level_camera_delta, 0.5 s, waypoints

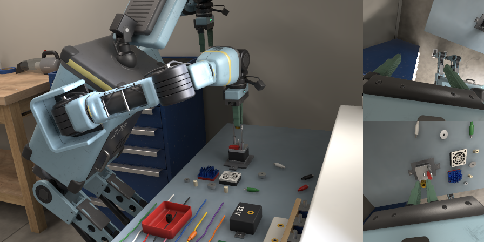R 151 453 1250, 0 100 0, -43 0 -90, 15. L 83 257 1657, 0 100 0, -33 0 -94, 110. Base. Camera 599, -3 33 94, 100 9 0

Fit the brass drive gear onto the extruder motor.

R500537499500500500495 L500500500 B500500500
